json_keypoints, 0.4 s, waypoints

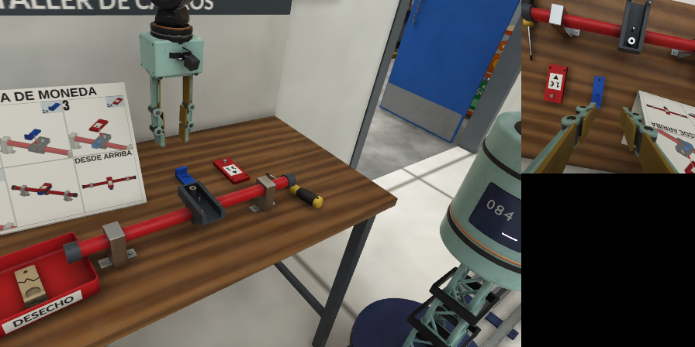R 637 -628 976, 2 1 -100, 100 4 2, 52. Base. Camera 980 128 1420, -55 -63 -55, -80 59 12
{"arm": {"points": [634.6, -629.1, 1095.5, 600.6, -629.7, 974.9, 672.7, -627.1, 976.2]}, "base": [0.0, 0.0, 0.000]}

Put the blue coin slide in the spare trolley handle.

{"arm": {"points": [603.0, -650.2, 1003.6, 567.6, -651.6, 883.4, 639.7, -649.2, 883.8]}}
